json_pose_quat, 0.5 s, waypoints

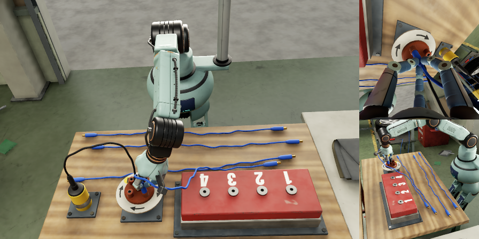R 630 -80 166, -5 -37 -93, -13 -92 38, 7, tips 0 -8 146, 11 6 147, -12 8 147. Base. Camera 1177 102 960, -72 -7 -69, -3 100 -7
{"arm": {"position": [0.630, -0.080, 0.166], "rotation": [0.191, 0.979, -0.067, -0.012], "gripper": 0.007, "thumb": [0.000, -0.008, 0.146], "index": [0.011, 0.006, 0.147], "middle": [-0.012, 0.008, 0.147]}, "base": [0.000, 0.000, 0.000]}

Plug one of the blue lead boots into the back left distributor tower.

{"arm": {"position": [0.631, -0.080, 0.156], "rotation": [0.190, 0.979, -0.067, -0.014], "gripper": 0.000, "thumb": [0.000, 0.002, 0.141], "index": [-0.002, -0.001, 0.139], "middle": [0.003, -0.002, 0.138]}}
